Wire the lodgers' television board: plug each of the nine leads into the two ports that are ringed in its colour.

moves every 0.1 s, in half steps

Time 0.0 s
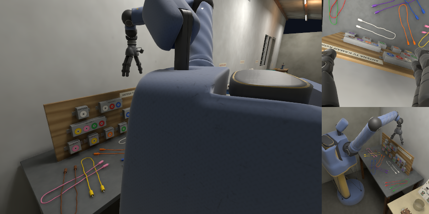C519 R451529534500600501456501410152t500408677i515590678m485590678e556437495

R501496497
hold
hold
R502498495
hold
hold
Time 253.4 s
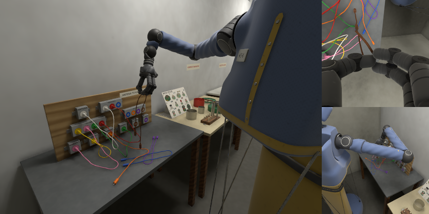C519 R475555473488589457572478434000t500489659i515505659m485504661e572498576

R549496559503480507500e577534500
R533496538504486505500e549492501
R528498531504488505500e549486501
R530498530504488505500e551486501
R536498536503486505500e561490498
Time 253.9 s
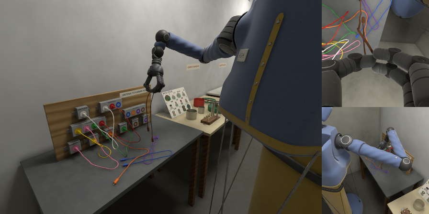C519 R488555489488590457583485447000t500489659i515505659m485504661e589501576

R543498542503484505500e573490497
R550500545502482508500e579484494
R557502551502480508500e584476492
R566504557502476510500e595476487
R575508562503472512500e608470481
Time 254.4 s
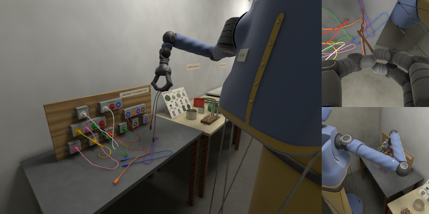C519 R500556501490589456591491461000t500489659i515505659m485504661e611496574

R583510565503472512500e610470476
R585510564503472512500e609470469
R587514559503470512500e603470466
R590518556505470511500e596462464
R591520553505472511500
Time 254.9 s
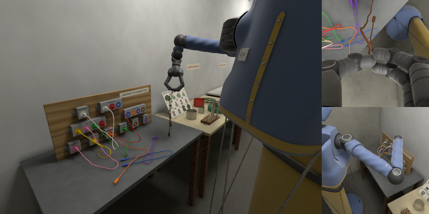C519 R523560518491589456599503487000t500489659i515505659m485504661e640488565

R588520552505472511500
R586524553509472509500
R582532554512472508500
R575540558514472507500
R558548559518472505500
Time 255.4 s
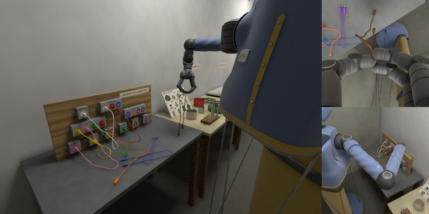C519 R549569535494592461598513516000t500489659i515505659m485504661e660479554

R531558554518474505500e501470497
R506566552519476502500e478480515
R482576552521476502500e454500528
R463582554521474502500e436514538
R453578555521474502500e427510543
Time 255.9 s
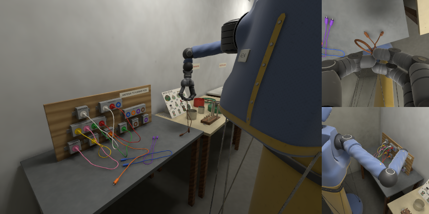C519 R550588551499597475591511541000t500489659i515505659m485504661e654477558

R449578552522476501500e420514541
R447578551522476501500e417516540
R442576551518476501500e410518539
R440576552515478500500e408518538
R440578552513480500500e406516535
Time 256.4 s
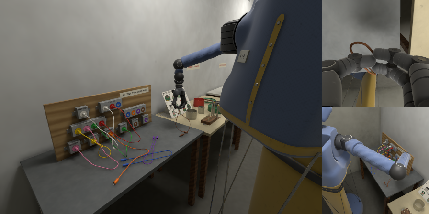C519 R537610567504599490579503561000t500489659i515505659m485504661e632480569

R440578552512480501500e404516531
R439578550507482501500
R439580550503484503500e396518524
R439580550503486503500e397520519
R441580549503490503500e389518516
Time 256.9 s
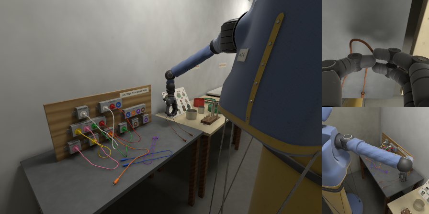C519 R522633582505600495568500573000t500489659i515505659m485504661e606484575

R443576548e382514513
R447566542e383502508
R456556534501500502500e387498504
R469544523e407498499
R478530515e430500497
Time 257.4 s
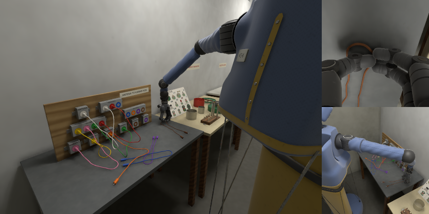C519 R510651593505600495566500575000t500489659i515505659m485504661e579485577

R490512507
R498500501
hold
hold
Rt500506496i500498498m500495496
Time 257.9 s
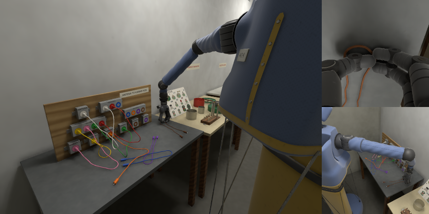C519 R508652594505600496566500575000t500489658i515504659m485504661e576484577

Rt500499498i500505500m500504498
Rt500491500i500514501m500514499
Rt500488501i500516502m500516500
Rt500489503i500516503m500515501
Rt500492502i500513503m500507501
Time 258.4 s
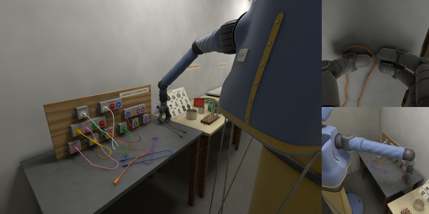C519 R508652594505600496566500575015t500480658i515517659m485519660e576484577

Rt500494501i500510502
Rt500495501i500508502
hold
hold
R501488497i500504503
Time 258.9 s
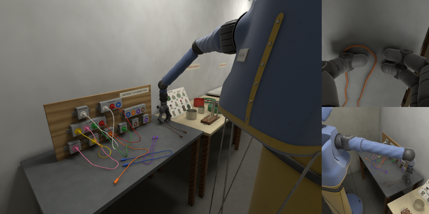C519 R508652594504600496566500575025t500475658i515524659m485522660e576484577

R501466497t500503500i500501501m500498499
R501436497500502500500t500507497i500495498m500496498
R503408497500504500500t500510496i500492497m500493497
R507390492500508500500t500499500i500499500m500501500e566486500
R512380488499510498500t500497502i500499501e567488498
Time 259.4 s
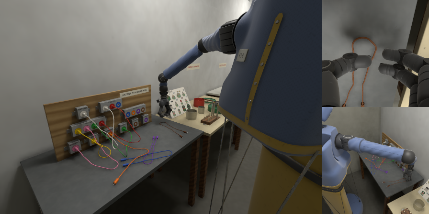C519 R508634594504600496569500573014t500482656i515521659m485517658e590481577

R529398467499512498500
R550436437499512498500t500498501m500502501
R563468412497514499500e568490490
R557482394497514499500e558494491
R548486385497514499500e547500492
